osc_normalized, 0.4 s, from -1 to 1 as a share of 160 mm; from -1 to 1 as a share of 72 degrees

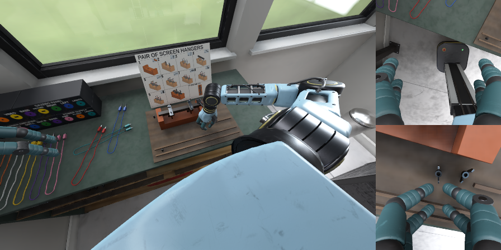R 335 -326 56, 0 0 -100, -6 -100 0, 12, tips 18 -14 131, 19 14 131, -19 14 131, -19 -14 131. L 360 199 379, 0 0 -100, 0 -100 0, 112, tips 19 66 131, 19 -66 131, -19 -66 131, -19 66 131. Base. Head -36 58. Camera 108 -41 628, 42 -31 -85, -59 -81 0

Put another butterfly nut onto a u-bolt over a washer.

[-0.003, 0.003, -0.103, 0.000, 0.000, 0.000, 0.79, 0.000, 0.000, 0.000, 0.000, 0.000, 0.000, 0.000, 0.000, 0.000, 0.000, 0.000, 0.000, 0.000, 0.000, 0.000, 0.000, 0.000, 0.000, -1.00, 0.000, 0.000, 0.000, 0.000, 0.000, 0.000, 0.000, 0.000, 0.000, 0.000, 0.000, 0.000, 0.000, 0.000, 0.000, 0.000, 0.000]
